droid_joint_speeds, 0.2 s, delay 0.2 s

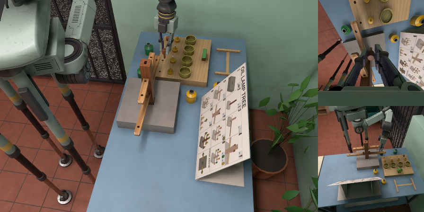R joints -77 113 73 111 55 96 -96, 611 82 260, -7 -11 -99, 83 -55 1, 19. Torso joints 617. Base. Camera 454 -759 1033, 8 57 -82, 98 -18 -4

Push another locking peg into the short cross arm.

[-0.06, -0.02, -0.40, 0.29, -0.15, 0.04, -1.10, 0.86, 0.001, 0.000, 0.000, 0.00]
